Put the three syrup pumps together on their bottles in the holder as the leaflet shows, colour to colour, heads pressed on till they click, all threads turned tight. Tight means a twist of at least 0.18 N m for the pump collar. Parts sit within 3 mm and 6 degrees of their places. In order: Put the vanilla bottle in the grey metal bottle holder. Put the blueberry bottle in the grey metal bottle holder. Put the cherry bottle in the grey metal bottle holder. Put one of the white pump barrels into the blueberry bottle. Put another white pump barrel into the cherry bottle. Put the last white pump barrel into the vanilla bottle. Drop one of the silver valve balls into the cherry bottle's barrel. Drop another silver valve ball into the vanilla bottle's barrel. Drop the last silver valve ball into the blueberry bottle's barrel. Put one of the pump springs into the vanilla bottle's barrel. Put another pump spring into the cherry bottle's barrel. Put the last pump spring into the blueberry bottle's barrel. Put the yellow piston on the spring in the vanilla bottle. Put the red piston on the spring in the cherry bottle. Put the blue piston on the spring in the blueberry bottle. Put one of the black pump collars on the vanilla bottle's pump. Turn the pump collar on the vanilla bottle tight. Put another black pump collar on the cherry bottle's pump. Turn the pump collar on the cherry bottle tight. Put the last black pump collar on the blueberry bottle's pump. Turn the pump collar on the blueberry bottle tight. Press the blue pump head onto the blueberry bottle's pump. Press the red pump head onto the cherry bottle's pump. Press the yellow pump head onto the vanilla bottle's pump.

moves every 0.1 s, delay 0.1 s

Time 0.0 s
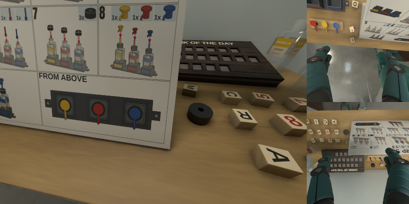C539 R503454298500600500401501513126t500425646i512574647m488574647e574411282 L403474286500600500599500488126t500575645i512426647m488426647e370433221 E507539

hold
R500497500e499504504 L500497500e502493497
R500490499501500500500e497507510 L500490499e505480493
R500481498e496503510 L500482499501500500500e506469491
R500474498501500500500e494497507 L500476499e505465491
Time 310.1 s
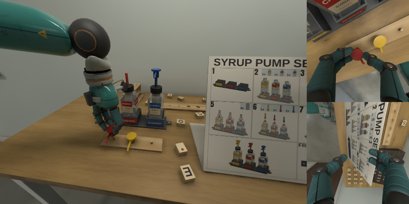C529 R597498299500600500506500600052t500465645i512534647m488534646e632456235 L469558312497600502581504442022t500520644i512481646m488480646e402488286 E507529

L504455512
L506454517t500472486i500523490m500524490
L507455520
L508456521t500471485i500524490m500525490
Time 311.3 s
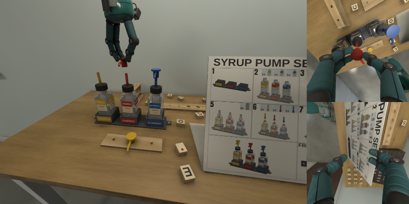C529 R597498299500600500506500600052t500465645i512534647m488534646e632456235 L479511338497600502581503441021t500519644i512481646m488480646e420465295 E507529

L500504502
L500501500
hold
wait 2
L499504500
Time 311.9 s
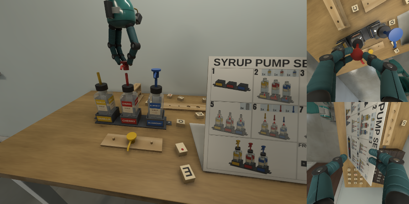C529 R597498299500600500506500600052t500465645i512534647m488534646e632456235 L480513339497600502581503441021t500519644i512481646m488480646e421466295 E507529

L498508500500501500500
L499509500
L500508500
L500506500
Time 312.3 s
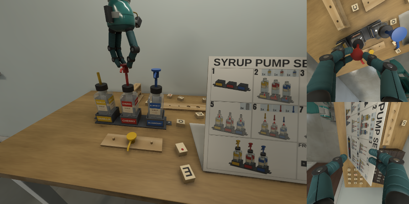C529 R597498299500600500506500600052t500465645i512534647m488534646e632456235 L479516339497600502581503441021t500519644i512481646m488480646e420467295 E507529

L500503500
hold
hold
L500507500
L500511500
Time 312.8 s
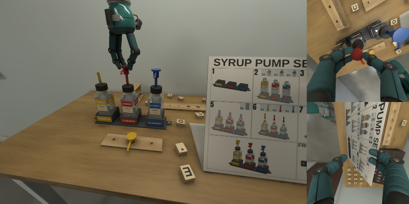C529 R597498299500600500506500600052t500465645i512534647m488534646e632456235 L479517340497600502580504441021t500519644i512481646m488480646e420468295 E507529

L500514499
L499515499
L499516500
L498515500499500501500
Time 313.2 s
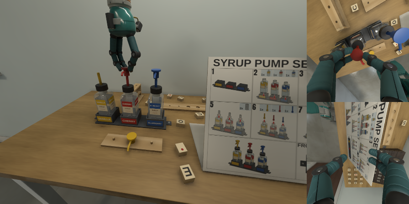C529 R597498299500600500506500600052t500465645i512534647m488534646e632456236 L480519340498600503580504441021t500519644i512481646m488481646e420469296 E507529

L498515500
L499512500
L499509499
L499506499
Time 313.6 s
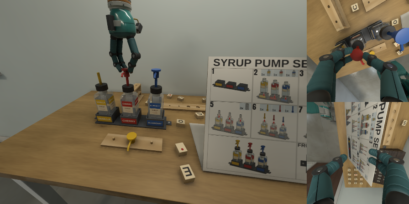C529 R597498299500600500506500600052t500465645i512534647m488534646e632456236 L479520340497600503580504441021t500519644i512481646m488481646e420469296 E507529

L499503500
L499501500
L499501500
L500501500
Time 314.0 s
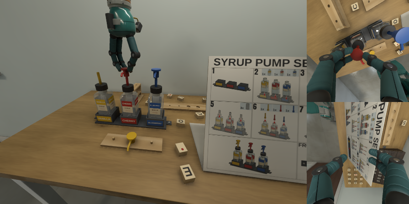C529 R597498299500600500506500600052t500465645i512534647m488534646e632456235 L479519340497600503580504441021t500519644i512481646m488481646e420469295 E507529

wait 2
L500501500t500475488i500521492m500521492
L500500500t500491497i500507498m500508498
Lt500501500i500499500m500499500
L500499500t500502500i500498500m500498500
L500493500t500503500i500497500m500497500
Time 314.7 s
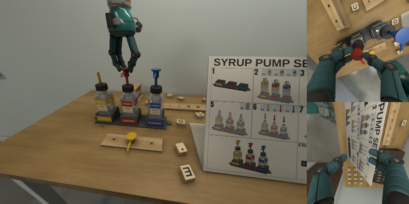C529 R597498299500600500506500600052t500465645i512534647m488534646e632456235 L479519339497600502580504441025t500521644i512479647m488479647e420469295 E507529

L500485498t500503500i500496500m500497500
L503482485t500508501i500492500m500493500
L506484471
L507492459i500495500
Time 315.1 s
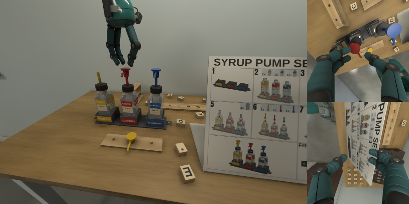C529 R597498299500600500506500600052t500465645i512534647m488534646e632456235 L480513335497600503580504441036t500526645i512474647m488474647e419466295 E507529

L508503454e489498496
L507520460
L506534470
L504545481
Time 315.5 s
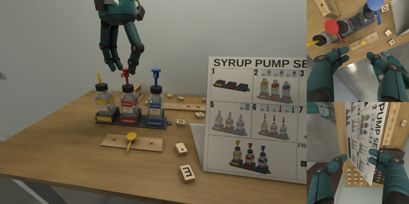C529 R597498299500600500506500600052t500465645i512534647m488534646e632456235 L483517317497600503580504441042t500530645i512470647m488471647e415466294 E507529

L503549488
L502551491
L502550492
L501548493
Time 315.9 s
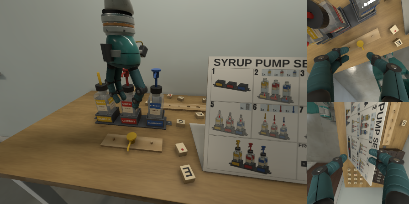C529 R597498299500600500506500600052t500465645i512534647m488534646e632456235 L485539312497600502580504441042t500530645i512470647m488471647e414477293 E507529

L501545494
L501537496
L501527498
L500514500
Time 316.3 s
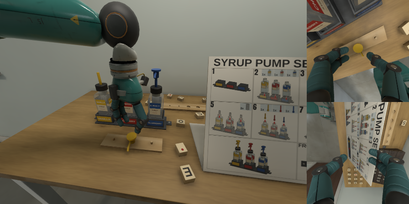C529 R597498299500600500506500600052t500465645i512534647m488534646e632456235 L485557310496600502580504441042t500530645i512470647m488471647e415488292 E507529

L500505500
hold
hold
hold
L500507500499499500500
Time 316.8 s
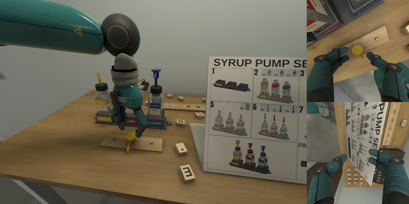C529 R597498299500600500506500600052t500465645i512534647m488534646e632456235 L485559309497600503580504441042t500530645i512470647m488471647e415490291 E507529

L500513501499498499500
L500516500
L500513500
L500509500
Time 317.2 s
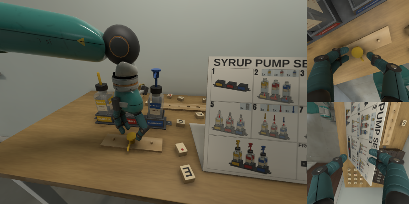C529 R597498299500600500506500600052t500465645i512534647m488534646e632456235 L485564310497600502581503442042t500530645i512470647m488471647e415492291 E507529

L501504500
hold
L500500500
hold
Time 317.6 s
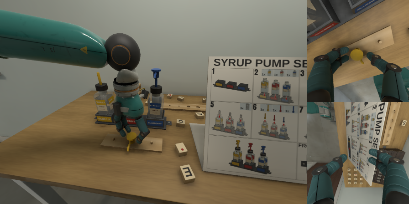C529 R597498299500600500506500600052t500465645i512534647m488534646e632456235 L485566310497600502581503442042t500530645i512470647m488471647e416494291 E507529

hold
Lt500495500i500505500m500505500
L500499500
Lt500495500i500505500m500505500
Lt500495500i500505500m500505500
Lt500495500i500505500m500505500
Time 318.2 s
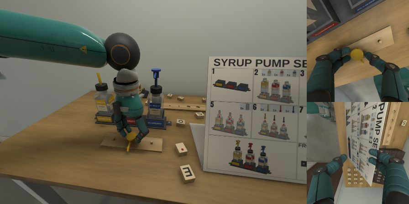C529 R597498299500600500506500600052t500465645i512534647m488534646e632456235 L485566310497600502581503442034t500525645i512475647m488475647e416493291 E507529

Lt500495500i500505500m500505500
Lt500495500i500505500m500505500
Lt500501500i500505500m500500499
Lt500487495i500510496m500510496
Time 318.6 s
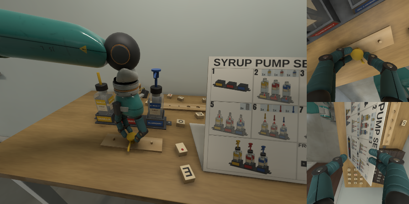C529 R597498299500600500506500600052t500465645i512534647m488534646e632456235 L485566310497600502581503442026t500522646i512479647m488479647e416493291 E507529

Lt500474488i500519492m500521492
Lt500468483i500522490m500524490
L500499500t500474488i500518493m500519493
L500493500
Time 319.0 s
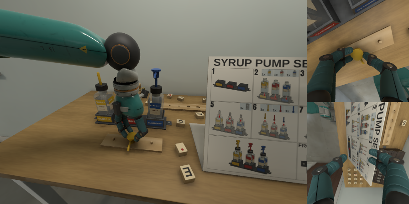C529 R597498299500600500506500600052t500465645i512534647m488534646e632456235 L485566310497600502581503442022t500520645i512481646m488480646e416493291 E507529

L499485500i500519492m500520493
L497474503t500474488i500520492
L495465506
L491456510t500473487i500521492m500522492
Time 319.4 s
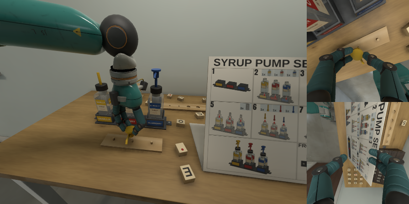C529 R597498299500600500506500600052t500465645i512534647m488534646e632456235 L484557310498600502581503442022t500519645i512481646m488480646e414490291 E507529

L486452515500500501500t500472486i500522491m500522491
L480455521m500523491
L475460526t500471485i500523490
L472463529m500524490
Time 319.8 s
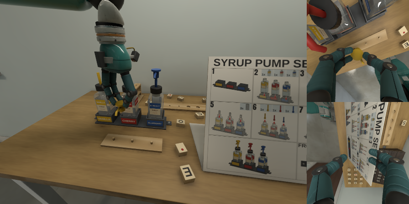C529 R597498299500600500506500600052t500465645i512534647m488534646e632456235 L477537318497600502581503442022t500519645i512481646m488480646e410478291 E507529

L472463530500501500500t500470484i500524490
L472464530i500524489
L472464530t500469483i500525489m500525489
L472466530m500526489
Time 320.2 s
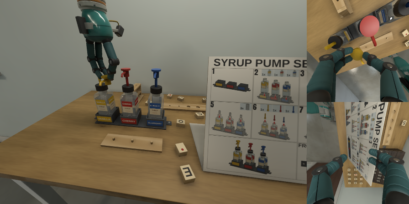C529 R597498299500600500506500600052t500465645i512534647m488534646e632456235 L465521331497600502581503441022t500519644i512481646m488480646e404469289 E507529

L473471528500501501500t500468483i500526489
L480488521t500468482i500527488m500527488
L488505513
L495509506
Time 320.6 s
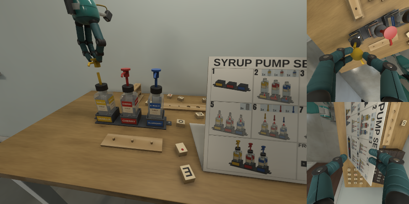C529 R597498299500600500506500600052t500465645i512534647m488534646e632456235 L455512342497600501580503441021t500519644i512481646m488480646e404464289 E507529

L499504502
hold
hold
L499504500502498501500
L498508501503497501500
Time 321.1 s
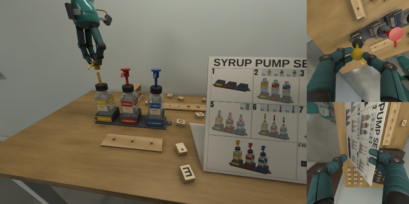C529 R597498299500600500506500600052t500465645i512534647m488534646e632456235 L454514343497600502580504441021t500519644i512481646m488480646e404465289 E507529

L498509501
L499508500
L500505500
L500503500
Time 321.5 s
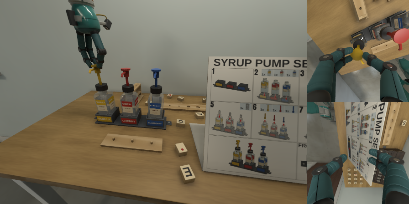C529 R597498299500600500506500600052t500465645i512534647m488534646e632456235 L453517343496600504582506443021t500519644i512481646m488480646e403466288 E507529

hold
hold
L500507500
L500511500
L500514500
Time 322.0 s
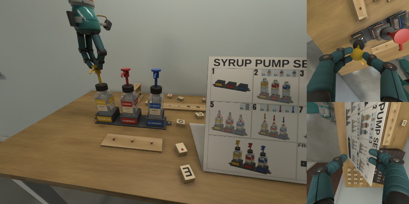C529 R597498299500600500506500600052t500465645i512534647m488534646e632456235 L453518343496600505582506443021t500519644i512481646m488480646e403467288 E507529

L499516500
L499516499
L498516499
hold
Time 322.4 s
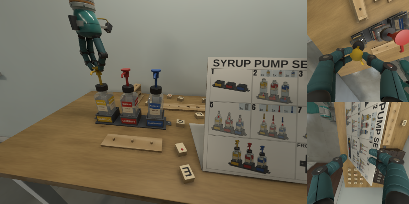C529 R597498299500600500506500600052t500465645i512534647m488534646e632457236 L453519344496600506582506443021t500518643i512480646m488480646e403468289 E507529

L498514500
L499509500
L499506500
L499503500
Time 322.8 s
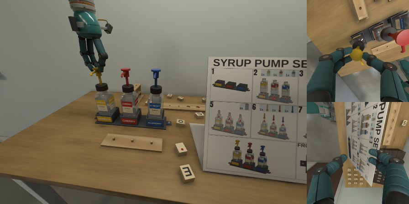C529 R597498299500600500506500600052t500465645i512534647m488534646e632456236 L453520343496600505582506443021t500518643i512480646m488480646e403468289 E507529

L499501500
hold
hold
hold
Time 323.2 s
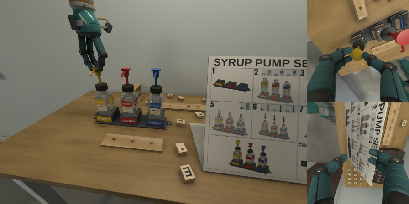C529 R597498299500600500506500600052t500465645i512534647m488534646e632456235 L453519343496600504582506443021t500518643i512480646m488480646e403467288 E507529

hold
L500501500t500476489i500521492m500521492
L500500500t500491497i500508498m500508498
Lt500501500i500499500m500499500
L500499500t500502500i500498500m500498500
L500492500t500502500i500497500m500497500
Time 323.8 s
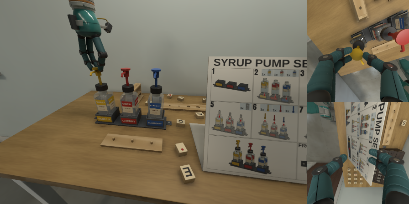C529 R597498299500600500506500600052t500465645i512534647m488534646e632456235 L453519343496600504582506443025t500520644i512478647m488478647e403467288 E507529

L497485498t500503500i500496500m500497500
L487482490499500499500t500508501i500492500m500493500
L474484481t500508501i500494500m500494500
L464491473498500499500m500496500
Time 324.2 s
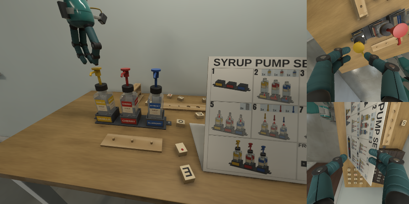C529 R597498299500600500506500600052t500465645i512534647m488534646e632456235 L449512340497600504582505443035t500525645i512473647m488473647e400465287 E507529

L460497469498500498500t500503501
L460501469498500498500e463491465
L462502472t500501500
L470502478498500499500t500501500
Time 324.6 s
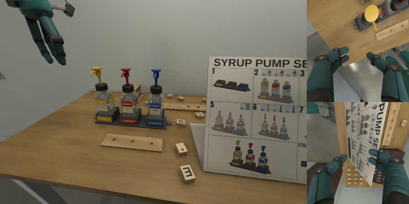C529 R597498299500600500506500600052t500465645i512534647m488534646e632456235 L432511327499600502582502443042t500530646i512470647m488471647e384461273 E507529

L479501484
L489500491
L496500497
L499501500
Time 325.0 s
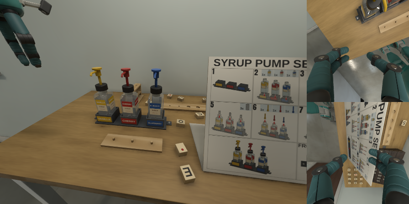C529 R597498299500600500506500600052t500465645i512534647m488534646e632456235 L424511321500600501582500443043t500530645i512470647m488471647e377459264 E507529

hold
hold
hold
hold
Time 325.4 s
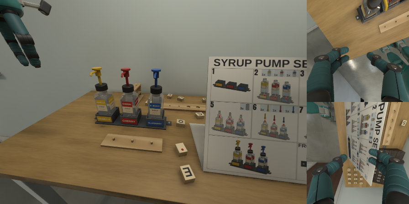C529 R597498299500600500506500600052t500465645i512534647m488534646e632456235 L424511321500600500582500443043t500530645i512470647m488471647e376459263 E507529

hold
hold
hold
hold
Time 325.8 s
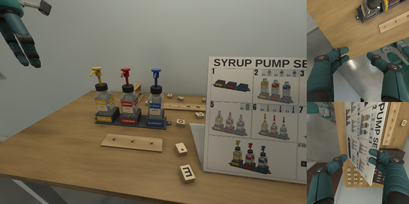C529 R597498299500600500506500600052t500465645i512534647m488534646e632456235 L424511321500600500582500443043t500530645i512470647m488471647e376459264 E507529

done
